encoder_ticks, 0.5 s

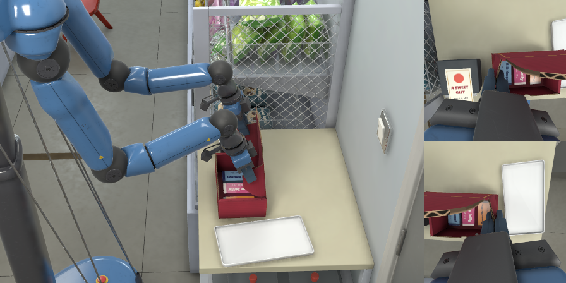R joints -10 11 93 -4 -83 7, 576 -142 172, 36 0 -93, 5 -100 2, 7. L joints -15 19 82 2 -80 -8, 612 67 172, 33 -12 -94, -38 -92 -2, 7. Torso joints 845. Base. Camera 212 -1414 1407, 15 75 -64, 98 -20 -1
1933,2173,3106,2006,1098,2124,7,1879,2266,2975,2069,1138,1961,7,845,0,0,2048

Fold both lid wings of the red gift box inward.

1820,2025,3149,1783,1365,2482,6,1818,2085,3079,1942,1442,2231,6,845,0,0,2048
